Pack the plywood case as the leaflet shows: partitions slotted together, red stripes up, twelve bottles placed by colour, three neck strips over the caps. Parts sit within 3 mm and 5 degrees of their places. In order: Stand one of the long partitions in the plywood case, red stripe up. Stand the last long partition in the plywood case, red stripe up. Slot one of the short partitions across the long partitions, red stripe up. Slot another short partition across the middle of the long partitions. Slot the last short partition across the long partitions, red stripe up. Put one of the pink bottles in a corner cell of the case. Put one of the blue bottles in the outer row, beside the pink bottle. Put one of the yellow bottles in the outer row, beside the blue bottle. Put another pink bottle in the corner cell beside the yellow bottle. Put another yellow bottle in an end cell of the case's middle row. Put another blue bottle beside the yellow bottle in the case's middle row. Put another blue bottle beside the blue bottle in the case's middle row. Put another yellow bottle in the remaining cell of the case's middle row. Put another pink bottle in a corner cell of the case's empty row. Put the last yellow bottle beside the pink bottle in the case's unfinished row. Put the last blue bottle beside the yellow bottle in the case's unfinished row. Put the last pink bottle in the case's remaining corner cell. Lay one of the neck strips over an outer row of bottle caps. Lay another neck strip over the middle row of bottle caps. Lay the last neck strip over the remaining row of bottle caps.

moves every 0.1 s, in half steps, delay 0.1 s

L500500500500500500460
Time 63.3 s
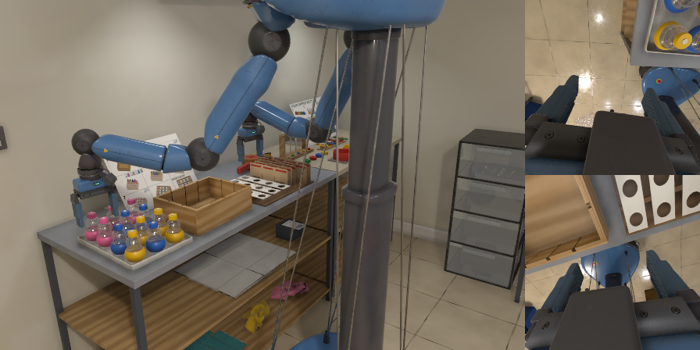C519 R481634694500600500572500570094e547596654 L374634545500600500572500570094e452589554

L499496513501500501460
L498488531506500505460
L496480557510500510460
L492472578513500512469
L490466592516500515500
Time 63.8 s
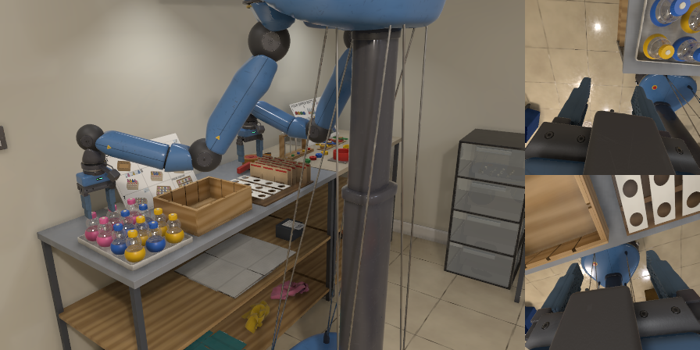C519 R481634694500600500572500570094e547596654 L373630556493600507572500570047e454590557

L490466598517500516500
L492466596517500516500
L490466595517500516500
L493472581515500514500
L496478560510500510500
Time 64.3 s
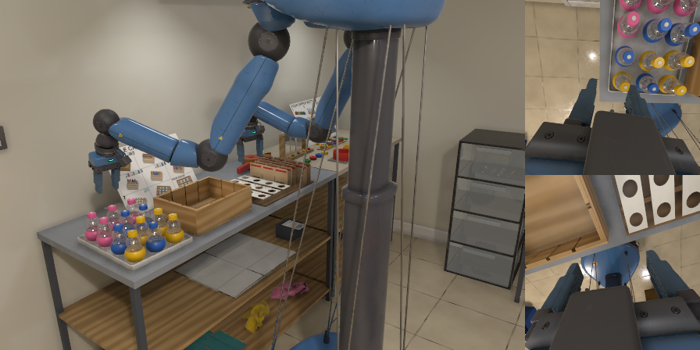C519 R481634694500600500572500570094e547596654 L370622580479596520572500570045e457592562

L497486535509500505500
hold
hold
hold
hold
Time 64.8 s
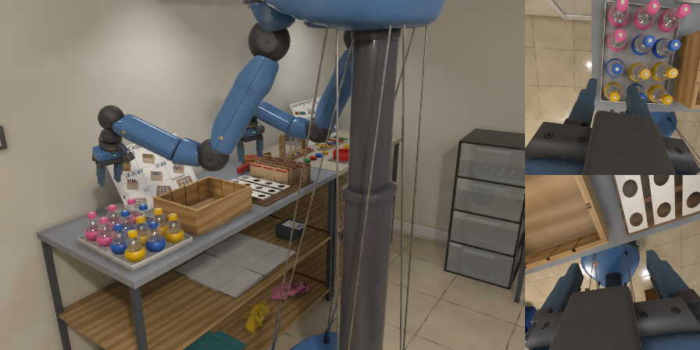C519 R481634694500600500572500570094e547596654 L370619587476594525571500570045e458592564

hold
B504500503
B510501507
R499500501 B516501511
B522501514
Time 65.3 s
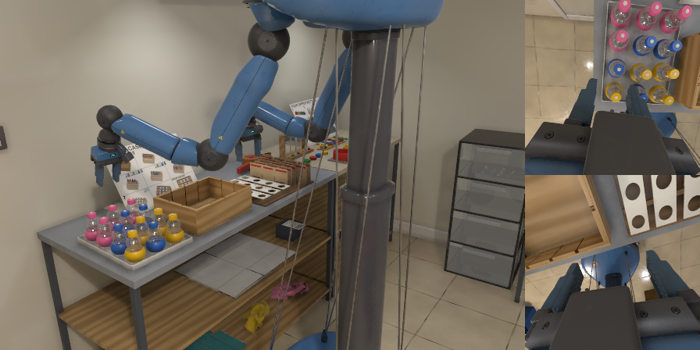C519 R477634695500600500570500571094e543596657 L367619585476594525570500571045e455592565

B526502517
B529503520
B530502521
B531502521
B529502520
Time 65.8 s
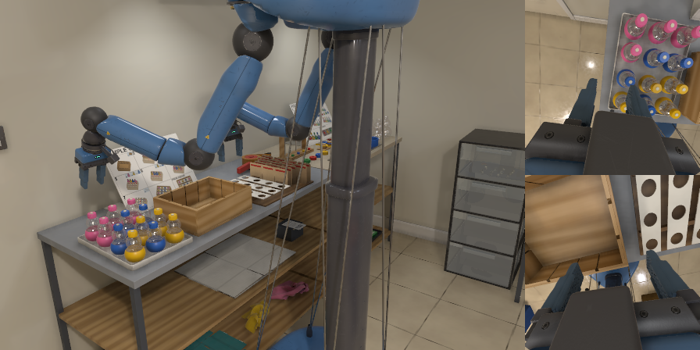C519 R458634699500600500565500576094e529596664 L356620583474594523565499576045e447592568

B526502518
B522502515
B517501511
B511500507
hold
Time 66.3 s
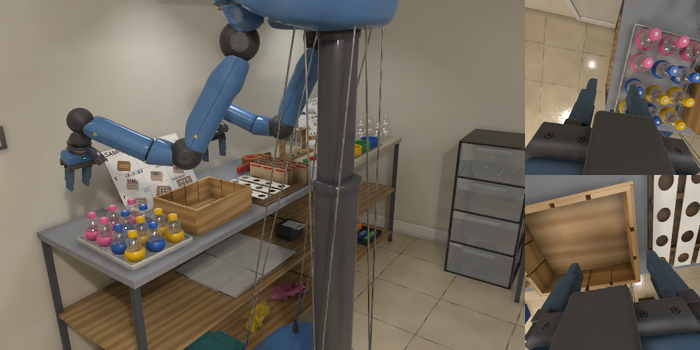C519 R441635702501600500561500579094e513596672 L346620579473594521561499580045e437592570

hold
hold
hold
hold
hold
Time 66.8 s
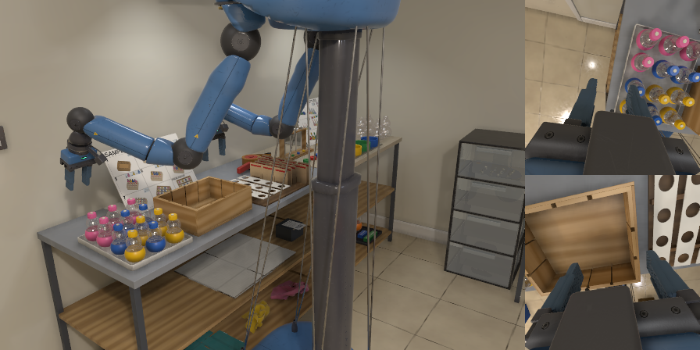C519 R442634702500600500561500579094e513596672 L347619579473594521560500580045e437592570

hold
hold
hold
hold
R515504516501500502460
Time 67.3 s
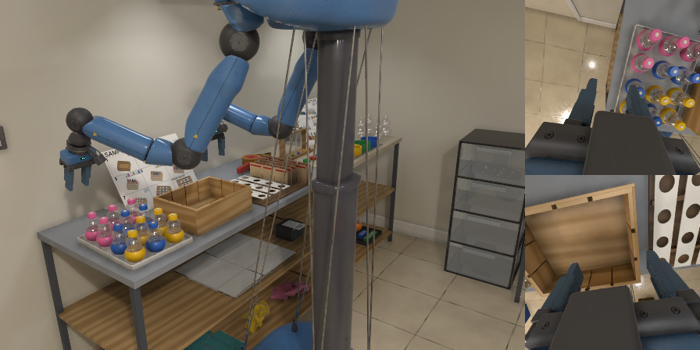C519 R441634702500600500561500579094e513596672 L347619579473594521561500580045e437592570

R530510535502500503460
R548514554502500503460
R562518568504500505500
R568520574505502506460
R569520575504500505460
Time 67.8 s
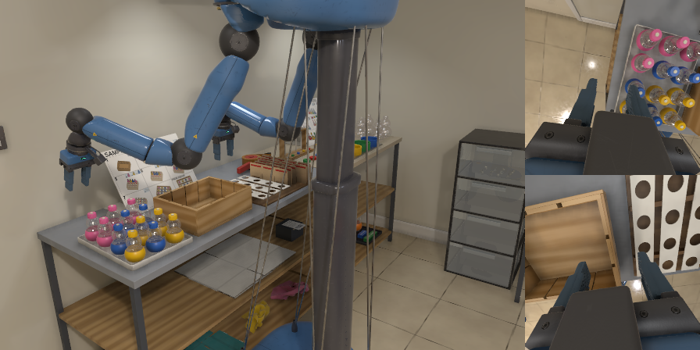C519 R453638715497600502561500579064e520598673 L346620579473594521561499580045e437592570

R569520575505500503463
R568520576507500505500
R568520576507500505500
R568520576505502503500
R568522576504502505500
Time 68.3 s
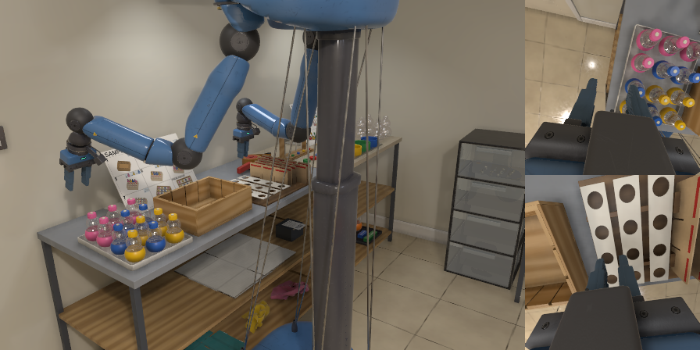C519 R472644736491599506561500579020e530600675 L347620579473594521561499580045e437592570

R568522576505500506500
R568520576507500505500
R569518575505500503500
R568518576505500503500
R568520576507502505500
